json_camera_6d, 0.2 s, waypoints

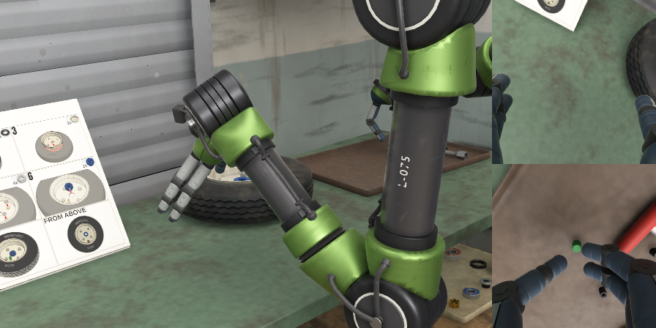R 367 -71 1750, 4 96 29, 99 -1 -11, 16, tips 0 -16 144, 12 17 146, -12 17 146. L -81 38 1114, -36 67 65, 51 -45 73, 126, tips 0 76 145, 12 -74 147, -12 -74 146. Base. Camera 505, -4 -96 -29
{"right": {"position": [0.367, -0.071, 1.750], "rotation": [0.099, -0.289, 0.952, 0.994, -0.013, -0.107], "gripper": 0.016, "thumb": [0.000, -0.016, 0.144], "index": [0.012, 0.017, 0.146], "middle": [-0.012, 0.017, 0.146]}, "left": {"position": [-0.081, 0.038, 1.114], "rotation": [-0.785, -0.593, 0.179, 0.508, -0.450, 0.735], "gripper": 0.126, "thumb": [0.000, 0.076, 0.145], "index": [0.012, -0.074, 0.147], "middle": [-0.012, -0.074, 0.146]}, "base": [0.000, 0.000, 0.000]}

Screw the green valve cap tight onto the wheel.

{"right": {"position": [0.369, -0.059, 1.755], "rotation": [0.194, -0.288, 0.938, 0.980, 0.014, -0.198], "gripper": 0.015, "thumb": [0.000, -0.019, 0.146], "index": [0.012, 0.018, 0.147], "middle": [-0.012, 0.018, 0.147]}, "left": {"position": [-0.081, 0.038, 1.114], "rotation": [-0.785, -0.593, 0.179, 0.507, -0.451, 0.734], "gripper": 0.126, "thumb": [0.000, 0.076, 0.145], "index": [0.012, -0.074, 0.147], "middle": [-0.012, -0.074, 0.147]}, "base": [0.000, 0.000, 0.000]}
